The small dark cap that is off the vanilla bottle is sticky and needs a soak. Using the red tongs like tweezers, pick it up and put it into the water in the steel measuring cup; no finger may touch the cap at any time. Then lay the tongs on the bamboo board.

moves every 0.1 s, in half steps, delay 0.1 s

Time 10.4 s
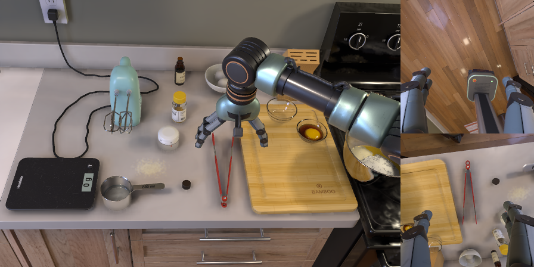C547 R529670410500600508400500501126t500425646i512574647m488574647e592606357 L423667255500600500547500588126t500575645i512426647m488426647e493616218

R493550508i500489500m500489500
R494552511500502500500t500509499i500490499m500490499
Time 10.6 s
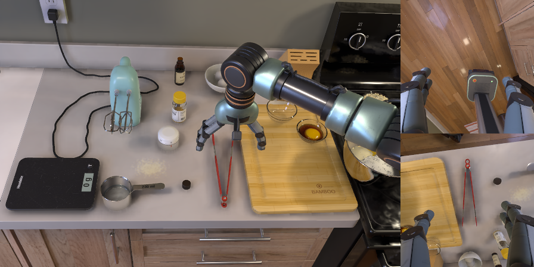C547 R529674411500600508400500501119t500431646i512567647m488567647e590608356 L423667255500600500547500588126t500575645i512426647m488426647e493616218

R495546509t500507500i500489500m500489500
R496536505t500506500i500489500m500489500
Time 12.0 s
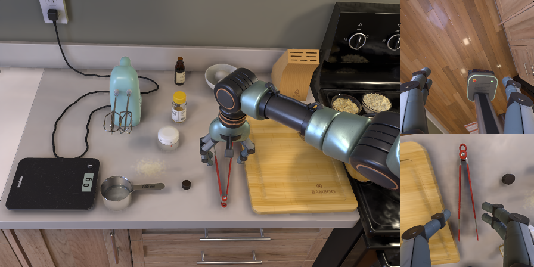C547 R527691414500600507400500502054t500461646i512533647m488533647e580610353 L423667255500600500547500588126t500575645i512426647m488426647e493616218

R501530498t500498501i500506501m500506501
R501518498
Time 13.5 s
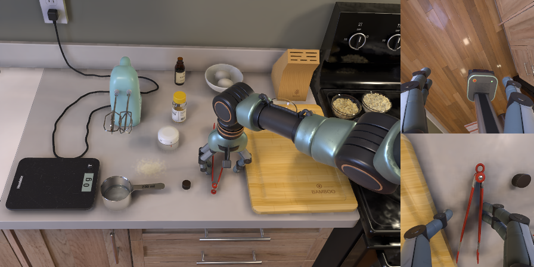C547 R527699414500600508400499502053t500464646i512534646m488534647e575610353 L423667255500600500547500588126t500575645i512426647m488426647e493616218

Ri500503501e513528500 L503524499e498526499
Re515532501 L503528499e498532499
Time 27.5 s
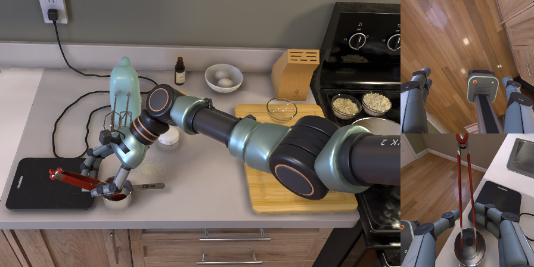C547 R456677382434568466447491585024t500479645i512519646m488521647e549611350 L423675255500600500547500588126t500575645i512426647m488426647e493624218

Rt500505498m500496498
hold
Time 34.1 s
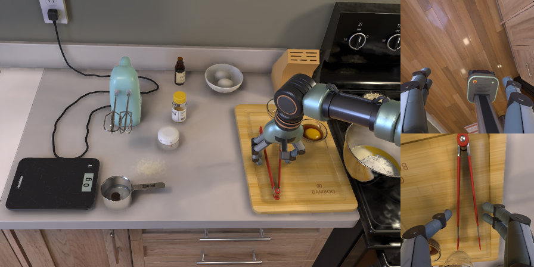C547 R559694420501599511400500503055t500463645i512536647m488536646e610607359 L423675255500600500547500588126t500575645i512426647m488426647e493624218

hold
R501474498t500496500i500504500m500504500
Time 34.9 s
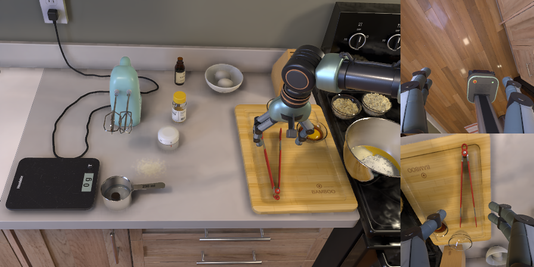C547 R559674420501599512400500503078t500452646i512547647m488547646e618592366 L423675255500600500547500588126t500575645i512426647m488426647e493624218

R501438496
R501462496
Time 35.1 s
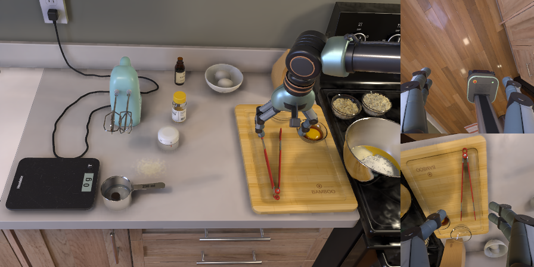C547 R559667420501599512400501503078t500452646i512547647m488547646e620582371 L423675255500600500547500588126t500575645i512426647m488426647e493624218

hold
R501496496
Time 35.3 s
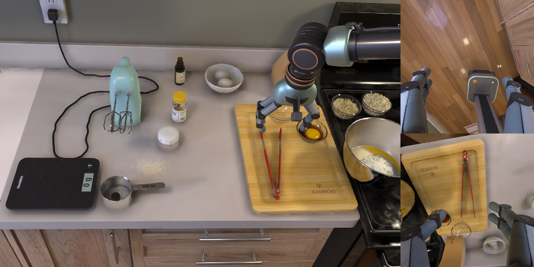C547 R559664420501599511400501503078t500452646i512547647m488547646e620574373 L423675255500600500547500588126t500575645i512426647m488426647e493624218

hold
hold
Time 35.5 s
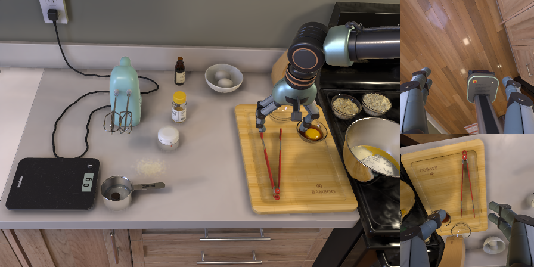C547 R559664420501599511400500503078t500452646i512547647m488547646e620573373 L423675255500600500547500588126t500575645i512426647m488426647e493624218

hold
hold
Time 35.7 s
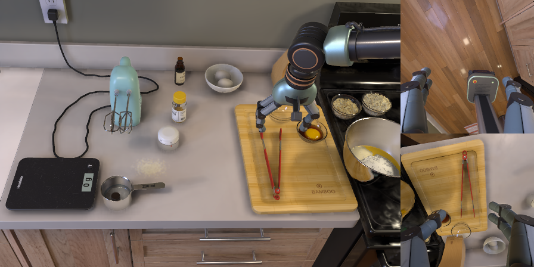C547 R559664420501599511400500503078t500452646i512547647m488547646e620573373 L423675255500600500547500588126t500575645i512426647m488426647e493624218

hold
hold
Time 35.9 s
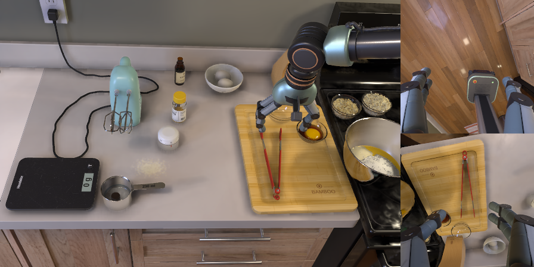C547 R559664420501599511400500503078t500452646i512547647m488547646e620573373 L423675255500600500547500588126t500575645i512426647m488426647e493624218

hold
hold
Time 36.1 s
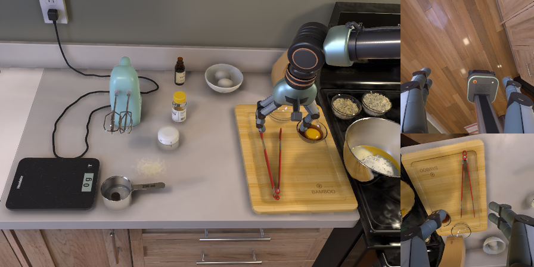C547 R559664420501599511400500503078t500452646i512547647m488547646e620573373 L423675255500600500547500588126t500575645i512426647m488426647e493624218

hold
hold
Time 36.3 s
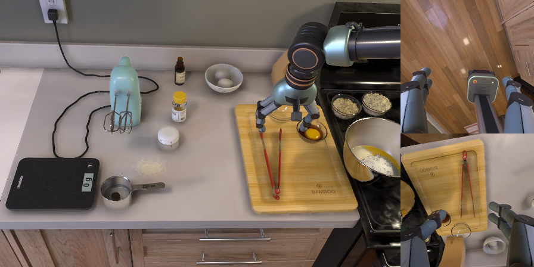C547 R559664420501599511400500503078t500452646i512547647m488547646e620573373 L423675255500600500547500588126t500575645i512426647m488426647e493624218

hold
hold
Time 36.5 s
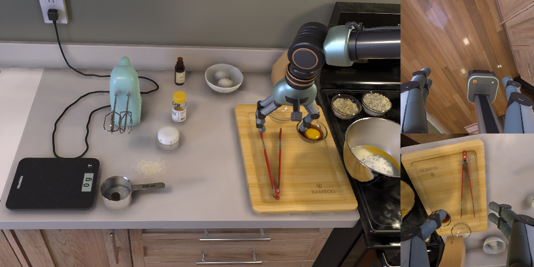C547 R559664420501599511400500503078t500452646i512547647m488547646e620573373 L423675255500600500547500588126t500575645i512426647m488426647e493624218

hold
hold
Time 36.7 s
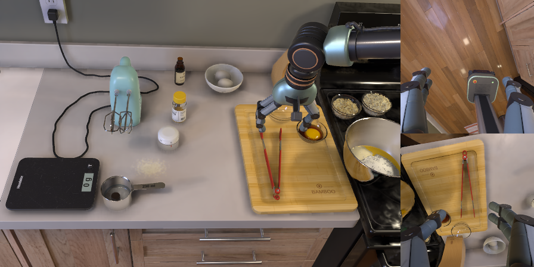C547 R559664420501599511400500503078t500452646i512547647m488547646e620573373 L423675255500600500547500588126t500575645i512426647m488426647e493624218

done
